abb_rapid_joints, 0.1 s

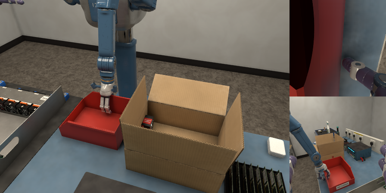R joints 169 62 103 32 -58 -17, 542 -255 452, 35 93 -6, 93 -36 -3, 126, tips 0 -75 146, 12 74 147, -12 74 147. L joints 120 -11 101 23 -8 -12, 557 170 18, 19 1 -98, -98 0 -19, 10, tips 0 16 145, 12 -11 146, -12 -12 146. Torso joints 752. Camera 1211 546 690, -75 -22 -63, -29 96 0
T_ROB_R: MoveAbsJ [169.3,62.3,102.9,31.6,-57.7,-16.5], vmax, fine, tool0;
T_ROB_R: g_MoveTo 126.1;
T_ROB_R: Set_thumb [0.0,-74.9,145.6];
T_ROB_R: Set_index [11.5,73.6,146.7];
T_ROB_R: Set_middle [-11.5,73.6,146.7];
T_ROB_L: MoveAbsJ [120.5,-11.4,101.1,22.6,-7.7,-11.6], vmax, fine, tool0;
T_ROB_L: g_MoveTo 10.4;
T_ROB_L: Set_thumb [0.0,15.9,145.1];
T_ROB_L: Set_index [11.5,-11.4,145.5];
T_ROB_L: Set_middle [-11.5,-11.8,146.0];
Set_torso [752.2];

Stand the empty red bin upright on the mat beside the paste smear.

T_ROB_R: MoveAbsJ [169.2,62.2,102.9,31.7,-57.6,-16.6], vmax, fine, tool0;
T_ROB_L: MoveAbsJ [120.4,-11.4,101.1,22.5,-7.6,-11.5], vmax, fine, tool0;
T_ROB_L: g_MoveTo 13.6;
T_ROB_L: Set_thumb [0.0,16.0,145.1];
T_ROB_L: Set_index [11.5,-14.7,146.5];
T_ROB_L: Set_middle [-11.5,-14.6,146.0];
